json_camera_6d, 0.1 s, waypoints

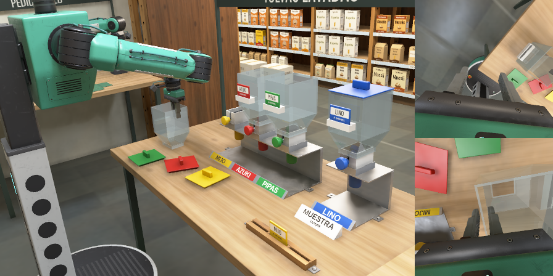R -139 -105 1810, 9 93 36, -58 -24 78, 17. L -409 -337 1932, 8 93 37, 86 12 -49, 60. Base. Camera 710, -8 -93 -36
{"right": {"position": [-0.139, -0.105, 1.810], "rotation": [-0.809, 0.279, -0.518, -0.581, -0.241, 0.777], "gripper": 0.017}, "left": {"position": [-0.409, -0.337, 1.932], "rotation": [0.501, -0.354, 0.790, 0.862, 0.122, -0.492], "gripper": 0.060}, "base": [0.000, 0.000, 0.000]}

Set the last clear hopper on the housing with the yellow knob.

{"right": {"position": [-0.140, -0.106, 1.810], "rotation": [-0.810, 0.268, -0.522, -0.582, -0.250, 0.774], "gripper": 0.000}, "left": {"position": [-0.409, -0.337, 1.931], "rotation": [0.494, -0.354, 0.794, 0.866, 0.119, -0.485], "gripper": 0.060}, "base": [0.000, 0.000, 0.000]}
